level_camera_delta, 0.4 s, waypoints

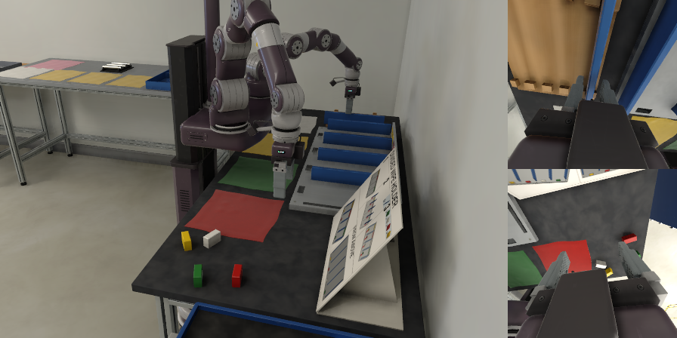R 79 505 958, 0 100 0, -26 0 -97, 94. L 464 639 1975, 1 100 0, -27 0 -96, 33. Base. Camera 1567, 0 44 90, 100 0 0

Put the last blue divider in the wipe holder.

R500500500500500500500 L499539499501500500500 B500500500
